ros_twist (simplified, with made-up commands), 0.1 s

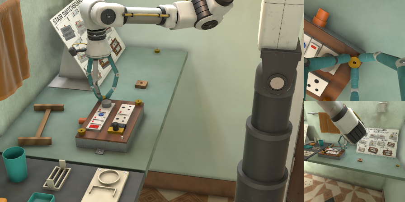R 536 -187 55, -5 9 -99, 4 -100 -9, 17, tips 0 -15 198, 13 7 198, -13 8 199. Base. Camera 88 1057 779, 19 -85 -49, -98 -21 -1

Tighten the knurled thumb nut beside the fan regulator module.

twist: {linear: {x: 0.005, y: -0.007, z: 0.009}, angular: {x: 0.03, y: 0.03, z: -0.07}}
gripper: {position: 0.004}
thumb: {thumb_x: 0.000, thumb_y: -0.055, thumb_z: 0.015}
index: {index_x: 0.076, index_y: 0.036, index_z: 0.025}
middle: {middle_x: -0.080, middle_y: 0.050, middle_z: 0.030}
cmd_vel: {linear: {x: 0.000, y: 0.000}, angular: {z: 0.00}}
